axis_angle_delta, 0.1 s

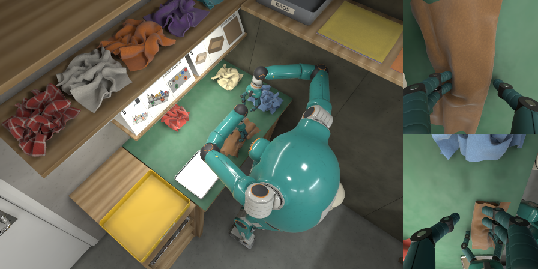R 383 -311 103, 0 21 -98, -100 0 0, 40, tips 0 -29 146, 12 28 147, -12 28 147. L 352 -151 19, 0 0 -100, 100 -1 0, 75, tips 0 50 146, 12 -42 147, -12 -42 146. Base. Camera 11 637 1422, 30 -41 -86, -79 -61 1

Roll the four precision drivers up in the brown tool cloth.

right position: 0.0 0.0 0.0; gripper: 3.9; thumb: 0.0 0.0 0.0; index: 0.0 0.0 0.0; middle: 0.0 0.0 0.0
left position: 0.0 0.0 0.0; rotation: -0.07 -0.99 0.15 0.1; gripper: 7.0; thumb: 0.0 0.0 0.0; index: 0.0 0.5 0.0; middle: 0.0 0.4 0.0
base: 0.0 0.0 0.0
